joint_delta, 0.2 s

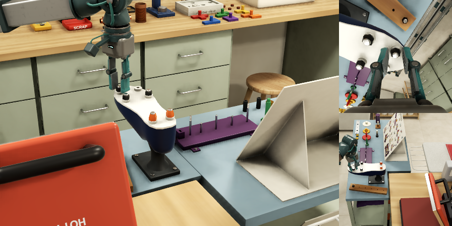R joints 41 102 171 171 0 -102 111, 644 -510 169, 0 0 -100, -47 88 0, 26. Torso joints 648. Base. Camera 215 -1620 667, 41 80 -44, 89 -46 1

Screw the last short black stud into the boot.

R498503500500492497443500 B500500500
